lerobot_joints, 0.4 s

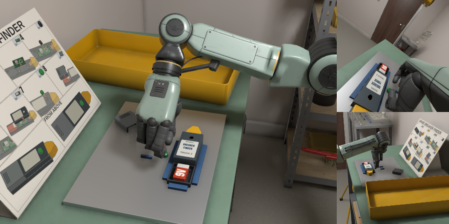R joints 22 21 84 42 -97 -76, 611 -63 35, 4 8 -100, 48 87 9, 10, tips 22 36 129, 24 77 131, 8 53 90, -13 48 80. Torso joints 716. Camera 722 608 600, -15 -81 -56, -98 18 0
{"j1.pos": 22.4, "j2.pos": 20.9, "j3.pos": 83.6, "j4.pos": 42.2, "j5.pos": -96.8, "j6.pos": -75.5, "grip.pos": 8, "thumb_x.pos": 22.2, "thumb_y.pos": 35.8, "thumb_z.pos": 128.7, "index_x.pos": 23.7, "index_y.pos": 76.8, "index_z.pos": 130.6, "middle_x.pos": 7.7, "middle_y.pos": 52.5, "middle_z.pos": 89.5, "ring_x.pos": -13.3, "ring_y.pos": 48.2, "ring_z.pos": 79.7, "t1.pos": 716.2}

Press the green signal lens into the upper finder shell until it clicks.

{"j1.pos": 22.4, "j2.pos": 20.7, "j3.pos": 80.3, "j4.pos": 42.0, "j5.pos": -94.3, "j6.pos": -77.7, "grip.pos": 9, "thumb_x.pos": 22.2, "thumb_y.pos": 34.9, "thumb_z.pos": 128.5, "index_x.pos": 23.5, "index_y.pos": 76.8, "index_z.pos": 130.9, "middle_x.pos": 7.6, "middle_y.pos": 52.9, "middle_z.pos": 89.5, "ring_x.pos": -13.3, "ring_y.pos": 48.2, "ring_z.pos": 80.0, "t1.pos": 716.2}
